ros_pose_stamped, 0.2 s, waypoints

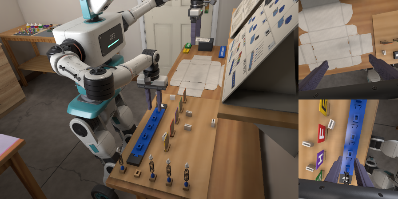R 371 -89 97, 1 1 -100, -100 -4 -1, 37. L 466 362 284, 0 0 -100, 0 -100 0, 128. Base. Camera 692 -838 700, -35 75 -56, 93 37 -8
right_pose: {position: {x: 0.3712, y: -0.0885, z: 0.0970}, orientation: {x: -0.722, y: 0.692, z: 0.001, w: 0.006}}
right_gripper: {position: 0.0367}
left_pose: {position: {x: 0.4661, y: 0.3623, z: 0.2839}, orientation: {x: 1.000, y: 0.001, z: 0.000, w: 0.001}}
left_gripper: {position: 0.1280}
base: {forward: 0.0000, left: 0.0000, turn_left: 0.000}

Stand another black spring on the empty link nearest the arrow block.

right_pose: {position: {x: 0.3869, y: -0.1310, z: 0.1059}, orientation: {x: -0.722, y: 0.692, z: 0.000, w: 0.003}}
left_pose: {position: {x: 0.4662, y: 0.3621, z: 0.2839}, orientation: {x: 1.000, y: 0.001, z: 0.000, w: 0.001}}
